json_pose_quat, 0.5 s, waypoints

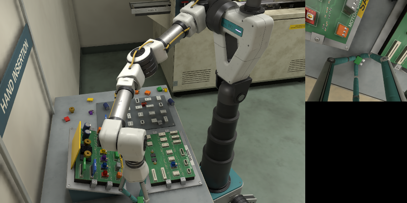R 552 209 7, 0 1 -100, -93 38 1, 24, tips 0 -8 200, 20 11 200, -21 12 201. Base. Camera 757 748 892, -35 -71 -61, -89 45 -1
{"arm": {"position": [0.552, 0.209, 0.007], "rotation": [0.000, -0.558, 0.830, 0.005], "gripper": 0.024, "thumb": [0.000, -0.008, 0.200], "index": [0.020, 0.011, 0.200], "middle": [-0.021, 0.012, 0.201]}, "base": [0.000, 0.000, 0.000]}

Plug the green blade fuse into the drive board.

{"arm": {"position": [0.552, 0.209, 0.005], "gripper": 0.016, "thumb": [0.000, -0.003, 0.198], "index": [0.018, 0.011, 0.200], "middle": [-0.017, 0.010, 0.200]}}
